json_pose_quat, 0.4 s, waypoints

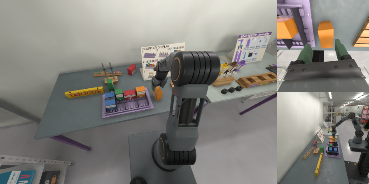R 481 -51 135, 0 1 -100, 29 -96 -1, 66. Base. Camera 14 156 709, 61 -8 -79, -13 -99 0
{"arm": {"position": [0.481, -0.051, 0.135], "rotation": [0.004, -0.990, -0.144, 0.000], "gripper": 0.066}, "base": [0.000, 0.000, 0.000]}

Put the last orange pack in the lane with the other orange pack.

{"arm": {"position": [0.485, -0.065, 0.118], "rotation": [0.004, -0.993, -0.118, 0.000]}}
